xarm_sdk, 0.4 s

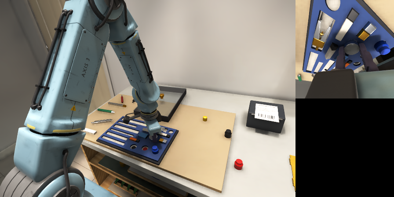R 450 5 43, 0 0 -100, -69 -72 0, 32. Base. Camera 16 -303 499, 72 50 -48, 51 -85 -12
arm.set_servo_cartesian([450.3, 5.2, 43.4, 179.9, 0.2, -43.8])
arm.set_gripper_position(381)
base.move(0.0, 0.0, 0.0)

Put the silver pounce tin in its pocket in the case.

arm.set_servo_cartesian([450.3, 5.2, 38.1, 179.9, 0.2, -43.8])
arm.set_gripper_position(9)
